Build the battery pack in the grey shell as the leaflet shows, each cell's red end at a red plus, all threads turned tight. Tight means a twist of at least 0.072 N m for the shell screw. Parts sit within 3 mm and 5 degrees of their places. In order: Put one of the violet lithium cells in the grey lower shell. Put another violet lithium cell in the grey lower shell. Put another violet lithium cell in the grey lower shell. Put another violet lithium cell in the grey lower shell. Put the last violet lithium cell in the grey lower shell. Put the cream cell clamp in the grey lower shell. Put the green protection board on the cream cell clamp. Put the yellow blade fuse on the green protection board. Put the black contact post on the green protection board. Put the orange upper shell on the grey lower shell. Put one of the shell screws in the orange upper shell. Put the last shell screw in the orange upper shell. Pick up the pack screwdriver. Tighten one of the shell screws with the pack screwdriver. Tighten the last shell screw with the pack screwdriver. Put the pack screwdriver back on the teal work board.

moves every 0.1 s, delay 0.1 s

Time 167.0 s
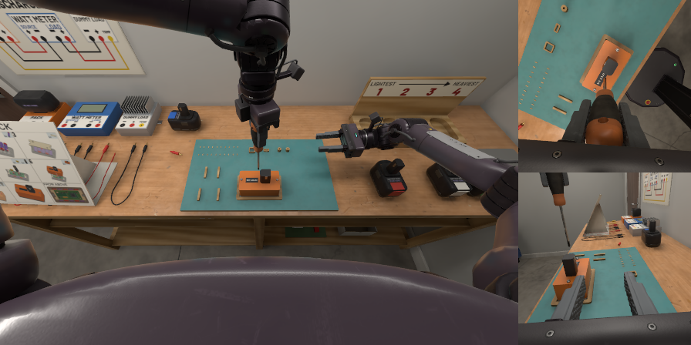C559 R549621351401511500500500600046e612570276 L495591327500600500557501418032e429503290 E500558

L473503497500450500500e480502497
L478507497500450500500e485505499
L486510498500450500500e490509503
L492512498500450500500e497507504
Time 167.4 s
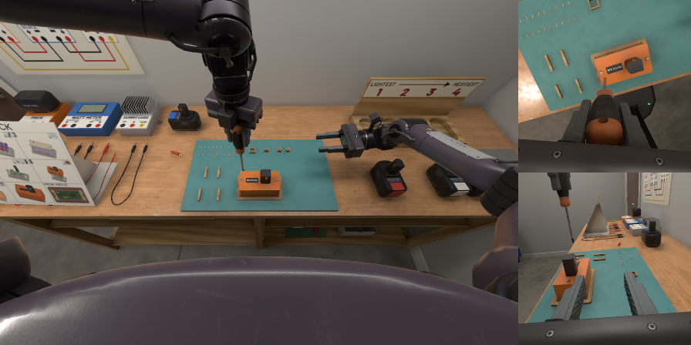C559 R549621351401511500500500600046e612570276 L485593327500600500598500480032e421505290 E500558

L497513499500450500500e500508506
L499511499500450500500e500512508
L499506498501450500500e501507505
L499501498501450500500e502502502
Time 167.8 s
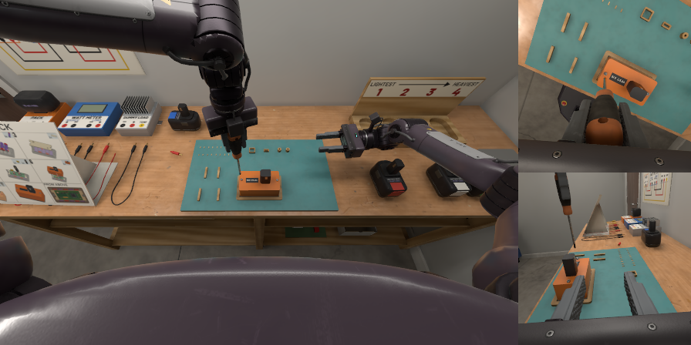C559 R549622351401511500500500600046e612570276 L484599327500600500585500553032e420508292 E500558

L499499498500450500500e502502502
L500499498500450499500e502499500
L500500499500450500500
L499499499500450500500e503501502
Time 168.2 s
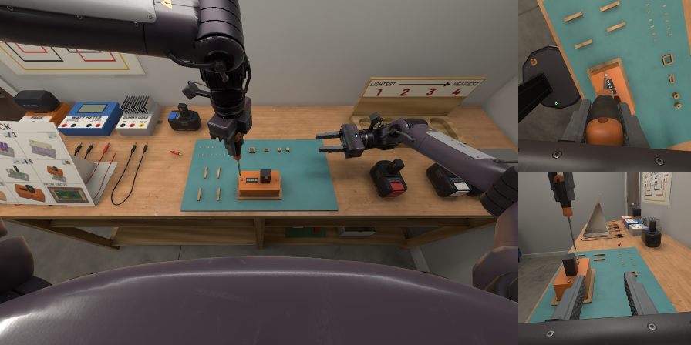C559 R549621351401511500500500600046e612570276 L484599327500600501525500597032e421509292 E500558

L499499499500450500500e503499500
L499499499500450500500e502501501
L499500498500450500500e503500501
L499499499501453499500
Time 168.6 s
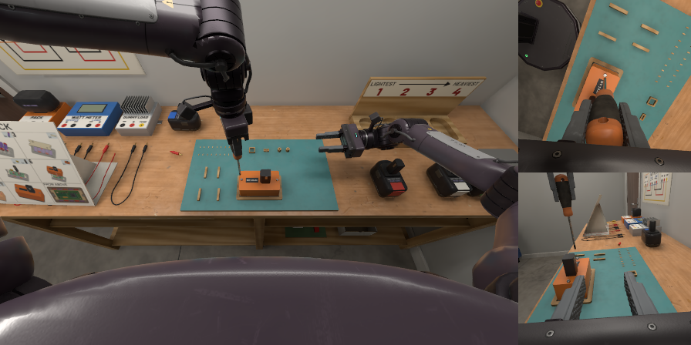C559 R549621351401511500500500600046e612570276 L484599327499600500451500587032e421508292 E500558

L499499499501471500500
L499500499500490500500e503500502
hold
hold
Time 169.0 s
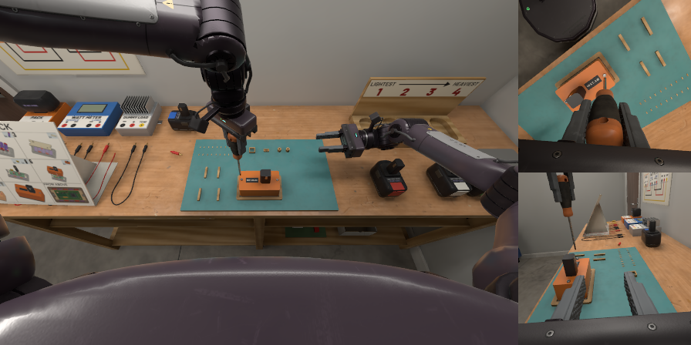C559 R549622351401511500500500600046e612570276 L484599327500600500424499565032e421509292 E500558

L499499498500500500500
hold
L499500499
L498506499
L498512499
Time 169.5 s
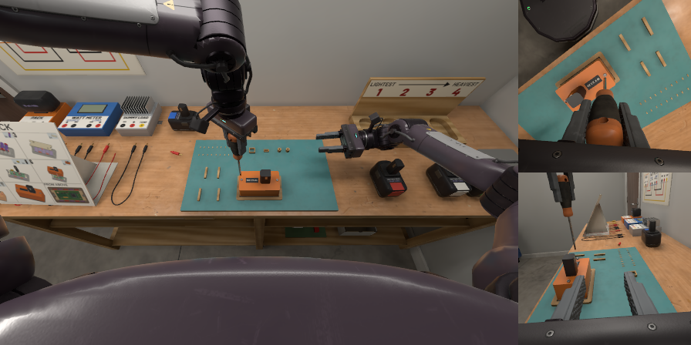C559 R549622351401511500500500600046e612570276 L484600327499600500424499565032e421509293 E500558

L499513499500500499500
L499510499
L499508499
L499506498
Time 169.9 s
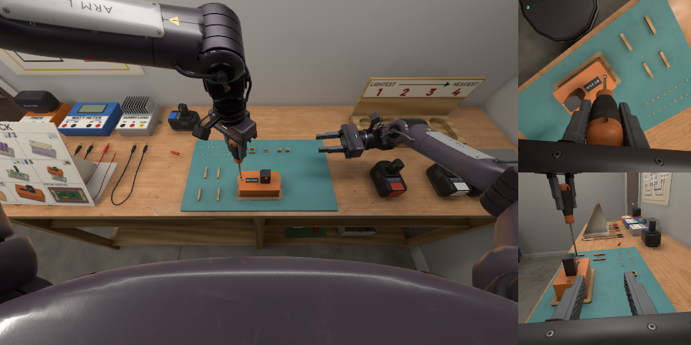C559 R549622351401511500500500600046e612570276 L484605327500600500424500565032e421512294 E500558

L499505498
L499504499500503500500
L499503498499520500500
L498502498500539500500e507492497
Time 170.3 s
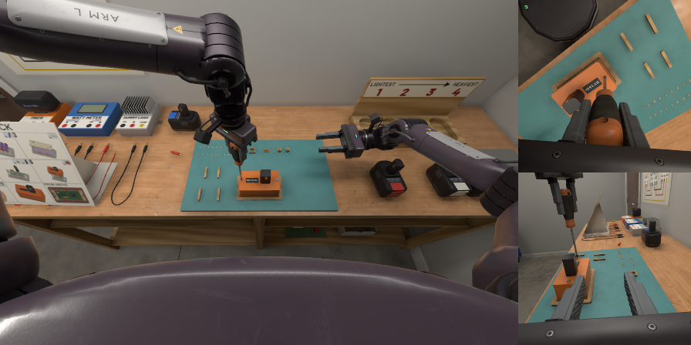C559 R549622351401511500500500600046e612570276 L484607327500600500428500569032e421513295 E500558

L498502498500548500500
L498502498500549500500
L498502498500549500500e509491497
L498502498500549500500
